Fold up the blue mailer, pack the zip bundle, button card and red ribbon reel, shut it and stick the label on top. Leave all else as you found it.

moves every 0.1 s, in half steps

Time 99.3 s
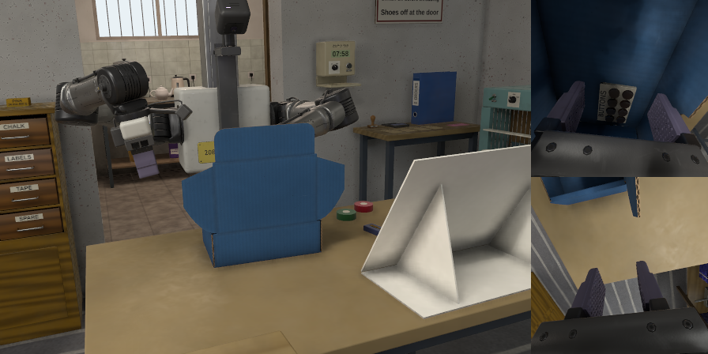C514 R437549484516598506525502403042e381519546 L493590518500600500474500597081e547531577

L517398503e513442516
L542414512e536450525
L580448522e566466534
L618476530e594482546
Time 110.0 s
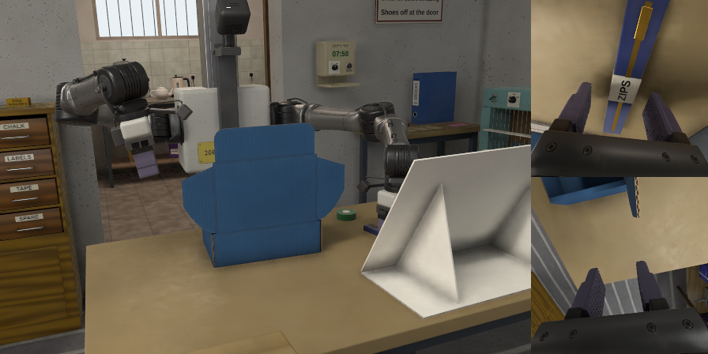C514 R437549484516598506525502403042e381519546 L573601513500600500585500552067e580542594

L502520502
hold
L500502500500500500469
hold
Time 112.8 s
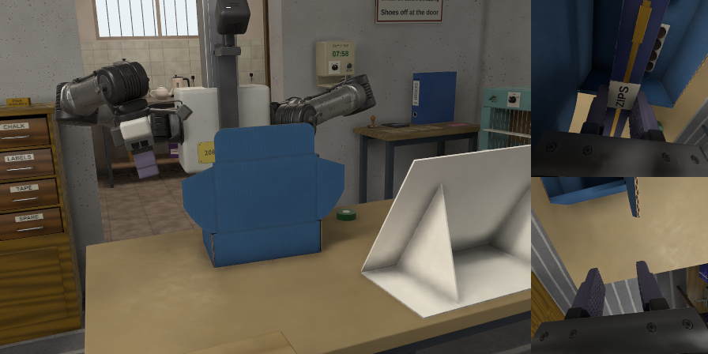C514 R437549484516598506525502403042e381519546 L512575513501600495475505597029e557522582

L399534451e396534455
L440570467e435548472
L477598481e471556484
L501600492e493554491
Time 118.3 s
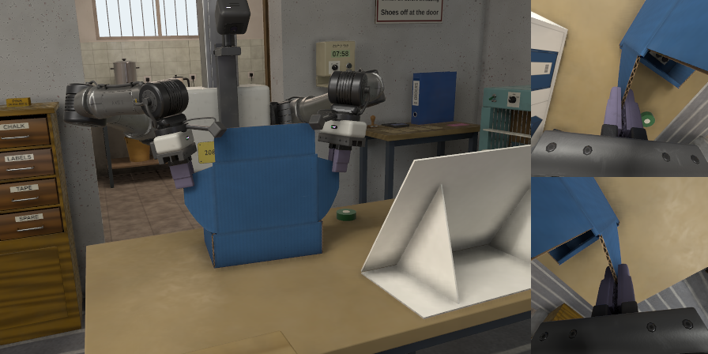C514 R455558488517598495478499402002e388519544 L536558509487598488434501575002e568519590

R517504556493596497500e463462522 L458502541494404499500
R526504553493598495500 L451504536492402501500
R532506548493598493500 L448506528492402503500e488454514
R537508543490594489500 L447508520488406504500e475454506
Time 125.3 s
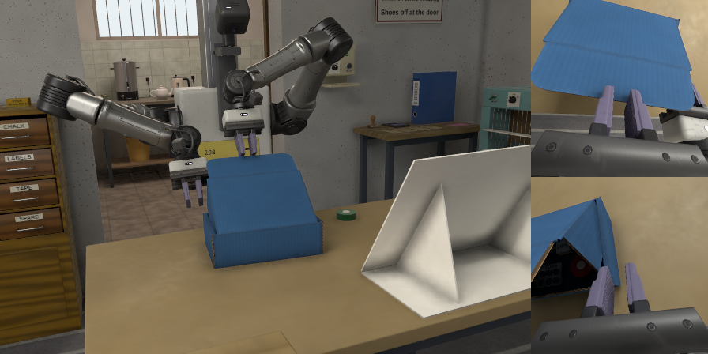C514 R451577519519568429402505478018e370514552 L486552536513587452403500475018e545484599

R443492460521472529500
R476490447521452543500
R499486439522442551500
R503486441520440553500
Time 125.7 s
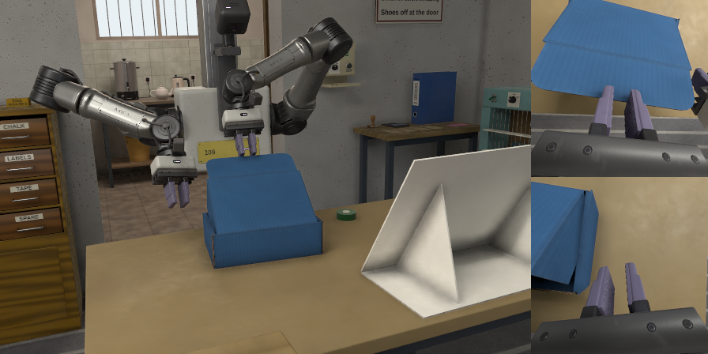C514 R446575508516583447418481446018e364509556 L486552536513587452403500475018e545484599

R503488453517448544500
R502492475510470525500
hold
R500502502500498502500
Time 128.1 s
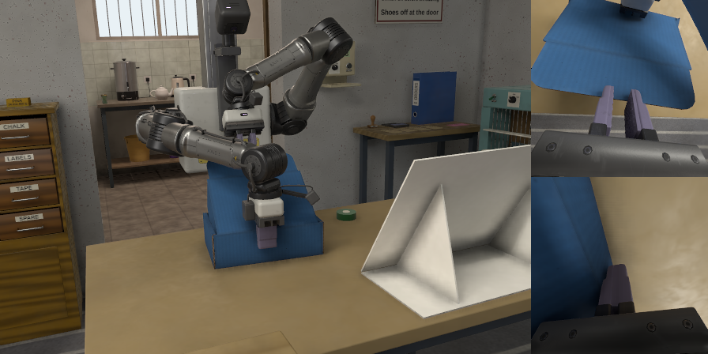C514 R496593487500600500525500403000e437539543 L486552536513587452403500475018e545484599

hold
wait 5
R498500500 L500514500496500501500
R498502500 L500530498492500499500
L502544500490500498500
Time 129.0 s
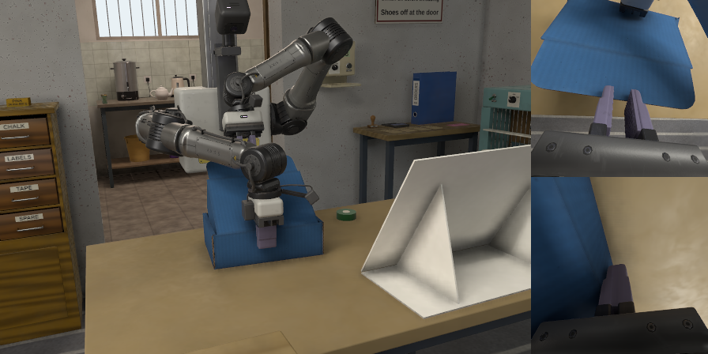C514 R496593486500600500524500403000e437539543 L485555536513585449403500475018e545484599

R501506504 L502554498487500496500e482506489
L505562491485500494500e475510484
L506560485481500495500
R501508506 L507552481479500495500
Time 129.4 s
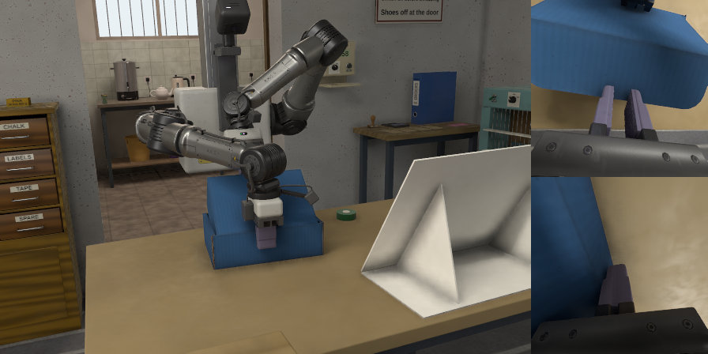C514 R496593486500600500524500403000e437539543 L486565535515579440403500476018e541486596

L508546476479498495500
R501512506 L508540476483498495500
R501516506 L507536479
R501518506 L505534483496500499500e491520483
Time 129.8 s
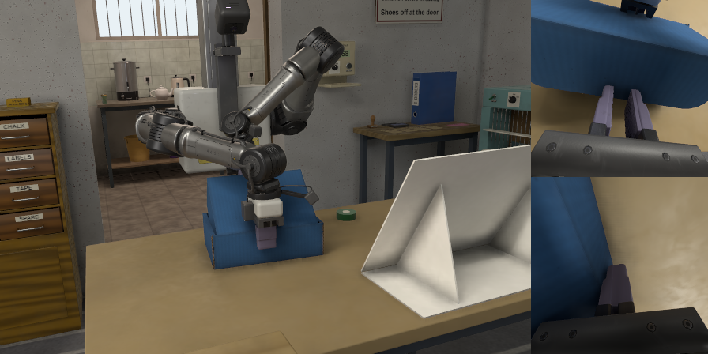C514 R496593486500600501524500403000e437539543 L487574531517571432403500475019e538491591

R501522506 L506532487
R501522506 L505530491
R501522506 L503528495
R501520506 L500530500
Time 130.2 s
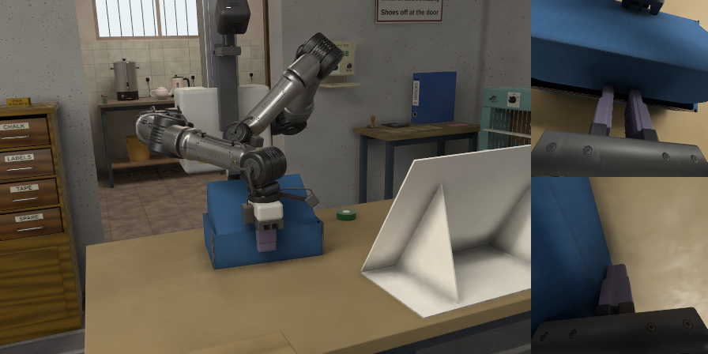C514 R496594486500600501524501403000e438540543 L488580529517571431403500476018e537495588

R501522506 L499530504
R501524506 L499528508
R501526506 L498524510e493508493
L497516509
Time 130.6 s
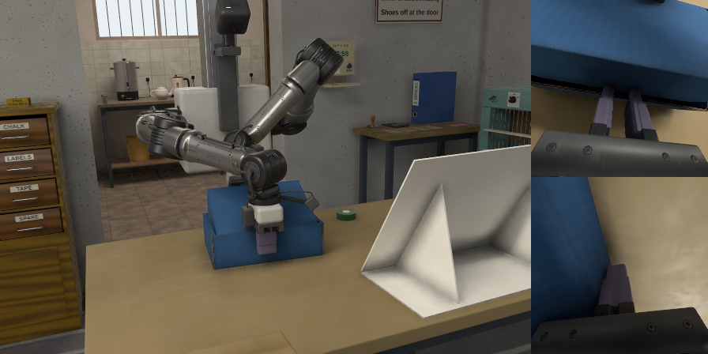C514 R496596486500600501524501403000e438541543 L487585530517570431403500475018e536498586

hold
hold
hold
L499490508
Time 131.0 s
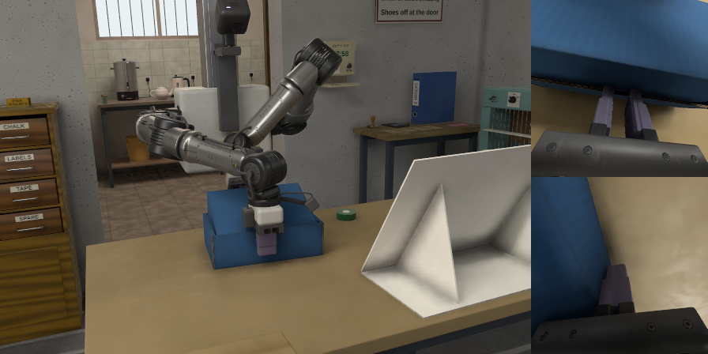C514 R496596486500600501524501403000e438541543 L487586530517570431403500476018e535499586

L498472512
L498438510
L500414500e510446539
L506412477e512454537
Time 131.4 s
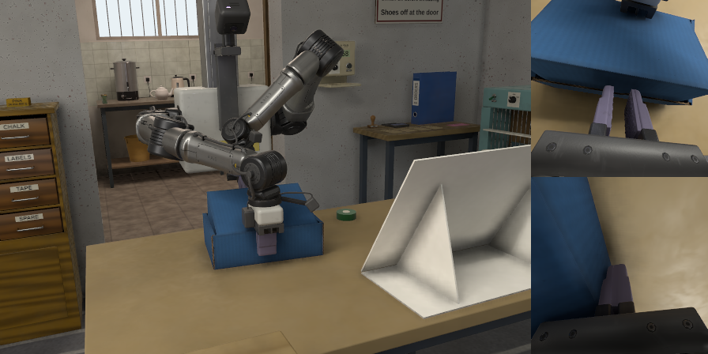C514 R496596486500600501524501403000e438541543 L487574531517570431403500475018e537491591

L513430451e512476522
L514470445e506502499
L513508453
L506544477
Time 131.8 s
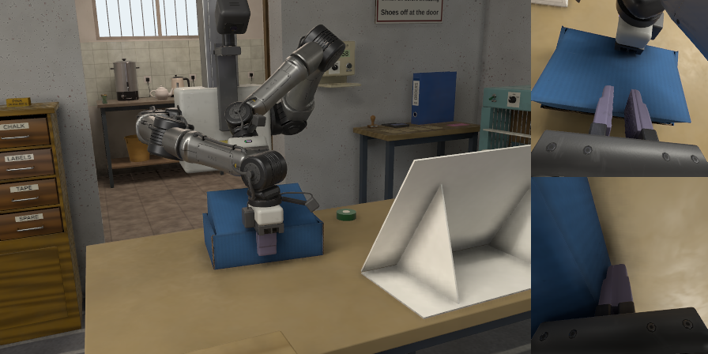C514 R496596486500600501524501403000e438541543 L490566520517571431403500475018e539490592

L500564500
L498568510e488532478
L498562510
R500502500 L499544506
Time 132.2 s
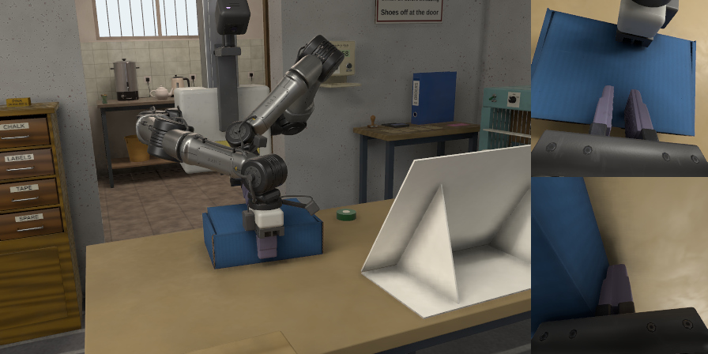C514 R496598487500600501525501403000e438542543 L490579521517571431403500475018e537497587

L500526502e508526485
L500512500e511518490
hold
hold
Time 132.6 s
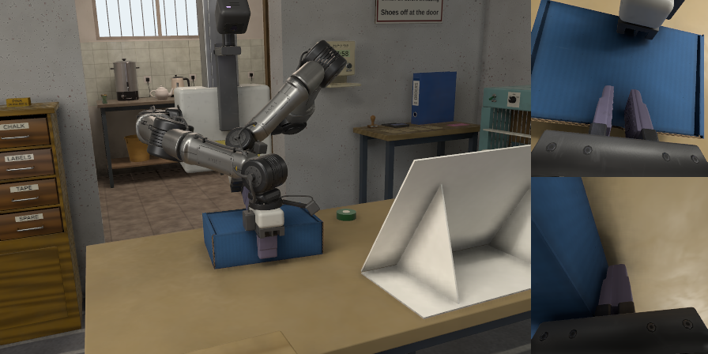C514 R496598487500600500525500403000e437542543 L490581521518570431403500475018e539500585

hold
R498484502 L500492500502500500526
R498462502 L504474501502500498500
R500434500 L526452512500506486500
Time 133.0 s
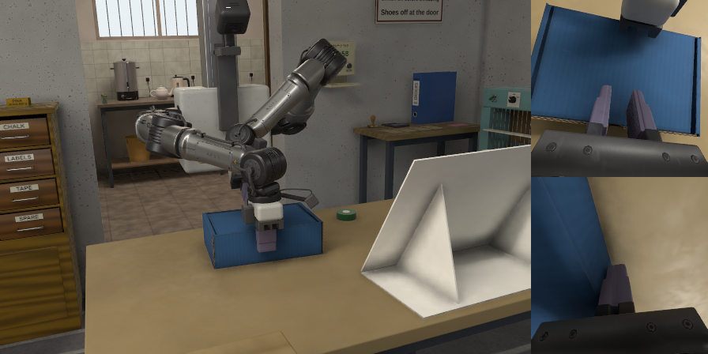C514 R495593487500600500525500403000e437540543 L490578521518570431403502476028e539499586

R500414498e503450506 L555446526497514468500
R494406501 L598462547495522442500e555470538
R481414507 L633484564496528422500e600510531
R453436513 L649496570495532416500e633540532
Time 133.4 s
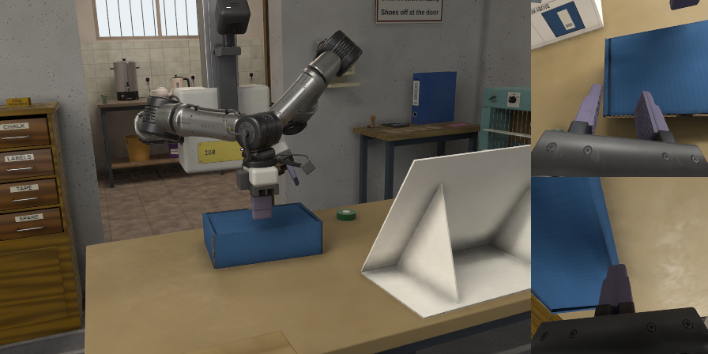C514 R493575488500600500525500403000e434529544 L513571532534557425411544492044e551493594

R428456519 L652500565494530422500e647560544
R410468522 L652508555496524434500e662582564
R412474522 L651514547496520446500e668600591
R432482519 L654516541497516456500e662612620
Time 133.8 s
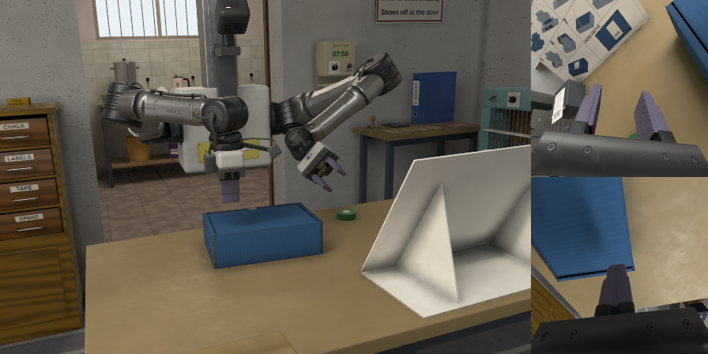C514 R475568492500600500524500403000e413520542 L544573543541537417439579504044e584509608

R455490513 L654518539496514460500e633594637
R477496508 L652518537496512462500e597562643
L645516536496512464500e579558654
L641516535497514466500e567588670
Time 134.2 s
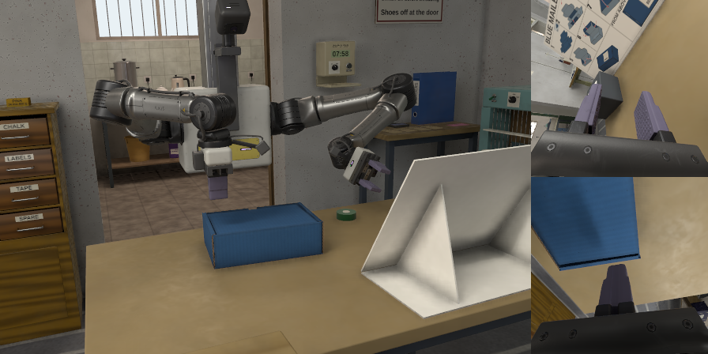C514 R471567493500600500525500403000e405518542 L576576551541524412462592507044e607525638

R500500500 L643518536498514464500e547610673
L650518537498514462500e526602666
L652516537496514462500e506572641
L632520518497512468500
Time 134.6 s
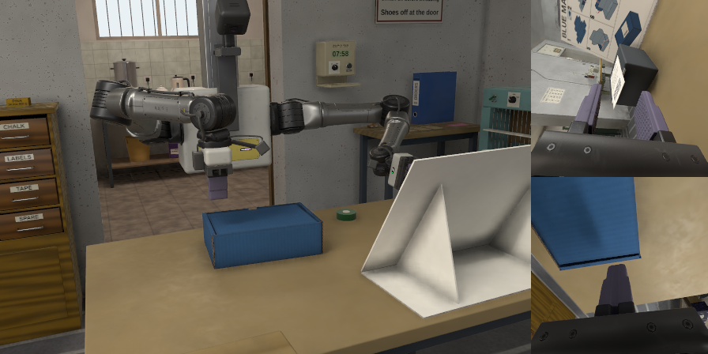C514 R471567493500600500525500403000e405519542 L607580559537512408489599509044e613545672

L599524489499508478500
L562520468498504490500
L532516461
L512510472500500500500
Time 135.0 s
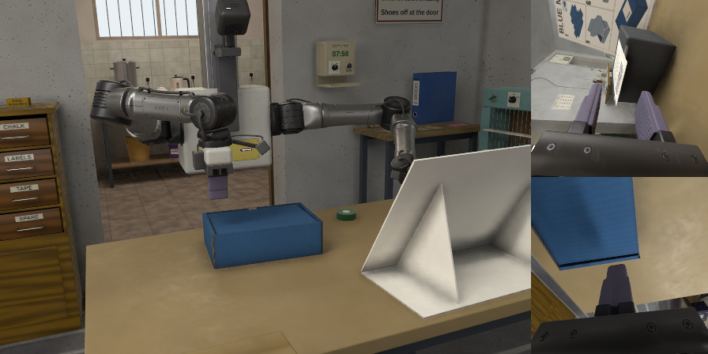C514 R471566493500600500525500403000e405519542 L619584553534509407497600508044e613546671

L502506490
hold
L500500500
L500500498498500500460
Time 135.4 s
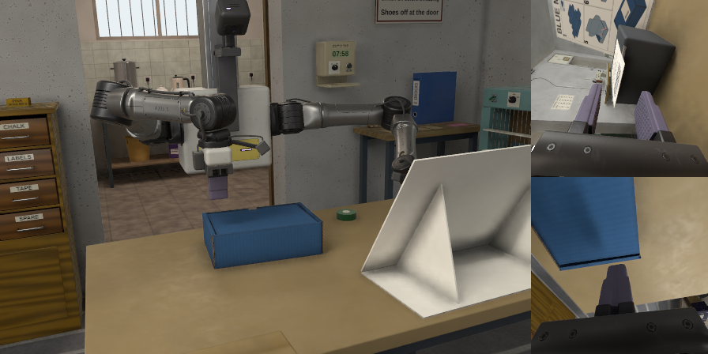C514 R471567493500600500525500403000e405519542 L619584553535509407497600508044e613546669

L504500485498500500460
L511500466500500500460
L514500459
L511500468500500500460
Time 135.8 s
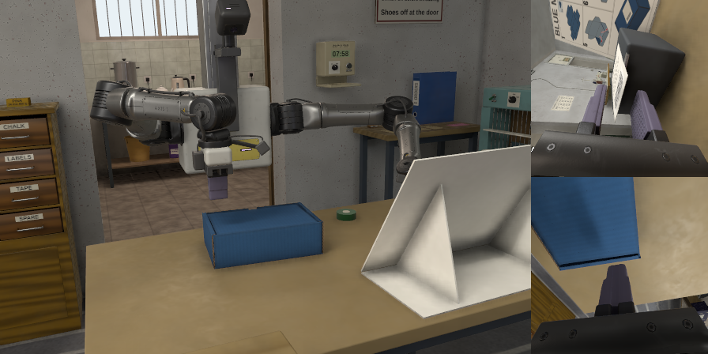C514 R471567493500600500525500403000e405519542 L621584546534509406497600508029e613545664

L506500485500500500466
L501500496
hold
hold
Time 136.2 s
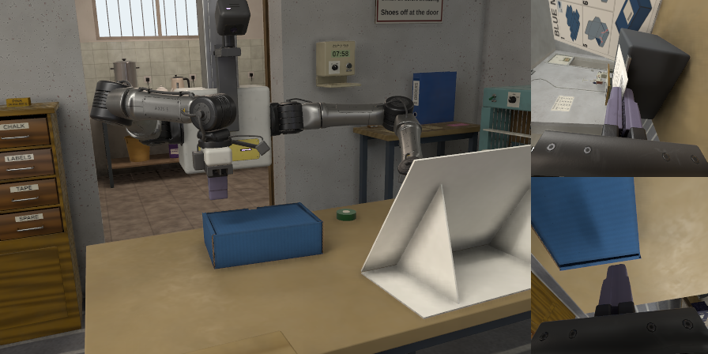C514 R471567493500600500525500403000e405519542 L621584545534508406497600508000e613545662

hold
hold
L500502500
L499496506
L496486513
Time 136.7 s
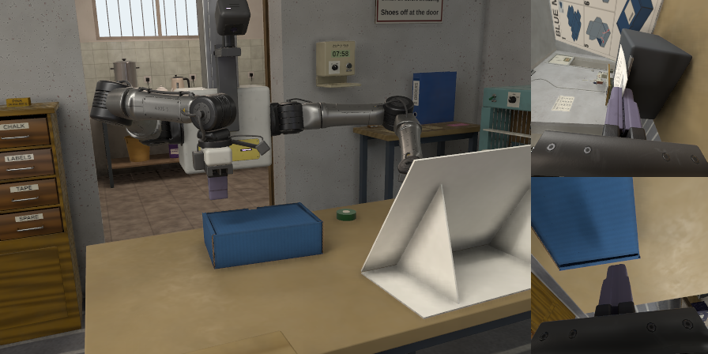C514 R471567493500600500525500403000e405519542 L621583545534508406497600508000e613545662

L490470526
L487454532
L490434530
L485424519
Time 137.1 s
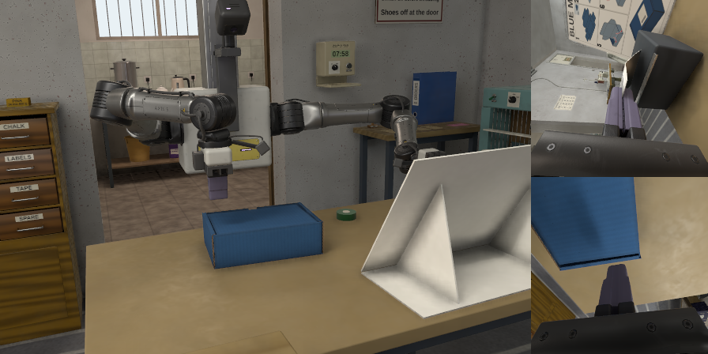C514 R471567493500600500525500403000e405519542 L619572552535509407497600508000e613544671

L460432500
L427448483502502502500
L392472466504504501500e502470445
L370490456506506501500e499462415
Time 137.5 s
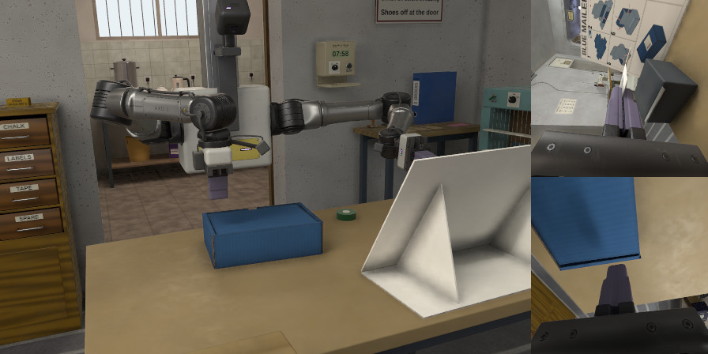C514 R471567493500600500525500403000e405519542 L601563547532511406496599511000e613541668

L361498451506506501500e491460392
L359500451504504501500e484464381
L359500451504504501500e472464373
L359500451506506501500e462470370
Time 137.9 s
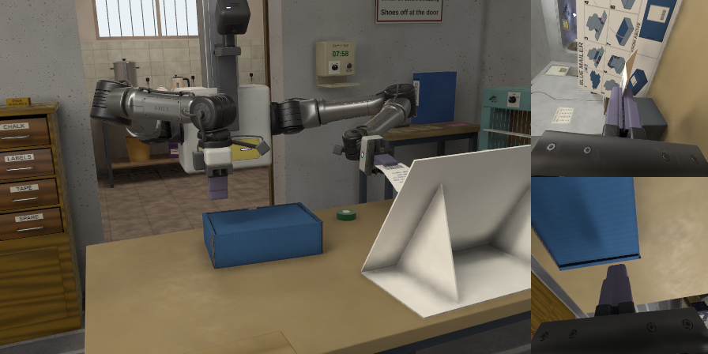C514 R471567493500600500525500403000e405519542 L571563537529515406496599514000e610533644

L359500451506506501500e449470368
L359500453504506501500e437472370
L359500453504504501500e425480372
L360502457504504501500e414488378
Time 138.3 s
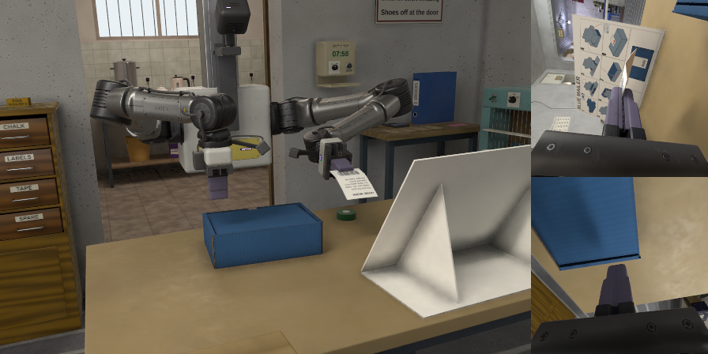C514 R471567493500600500525500403000e405518542 L541563526526519405496598518000e597527616

L358504461502504502500e407492387
L357508466e396498393
L356508470e387506400
L354510474498502500500e383514411
